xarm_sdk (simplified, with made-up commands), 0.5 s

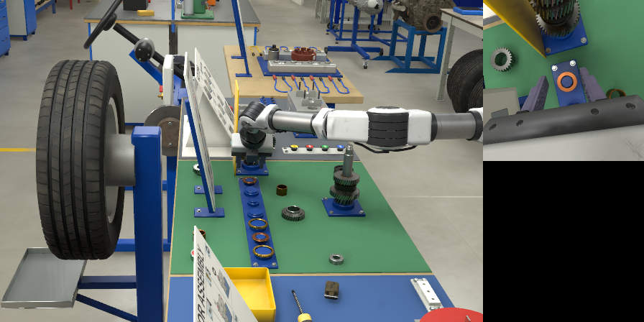R 860 -321 71, -3 -58 -82, -100 5 0, 54. Base. Camera 1024 1284 748, -8 -92 -38, -100 7 4
arm.set_servo_cartesian([860.4, -321.0, 70.9, 179.8, -35.2, -92.6])
arm.set_gripper_position(415)
base.move(0.0, 0.0, 0.0)

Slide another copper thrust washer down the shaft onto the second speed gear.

arm.set_servo_cartesian([859.6, -321.2, 35.7, 179.8, -35.2, -92.6])
